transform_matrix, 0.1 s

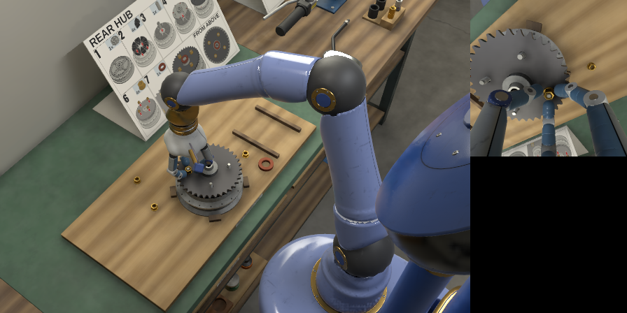R 486 27 112, 0 0 -100, 86 50 0, 20, tips 0 -18 146, 16 9 146, -15 9 147. Camera -63 538 1157, 37 -46 -80, -77 -63 0
matrix: -0.504 0.863 -0.001 0.486 0.863 0.504 -0.002 0.027 -0.001 -0.002 -1.000 0.112; gripper: 0.020; thumb: 0.000 -0.018 0.146; index: 0.016 0.009 0.146; middle: -0.015 0.009 0.147

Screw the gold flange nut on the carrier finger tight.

matrix: -0.560 0.829 -0.001 0.486 0.829 0.560 -0.002 0.026 -0.001 -0.002 -1.000 0.112; gripper: 0.012; thumb: 0.000 -0.014 0.146; index: 0.012 0.007 0.146; middle: -0.011 0.006 0.147
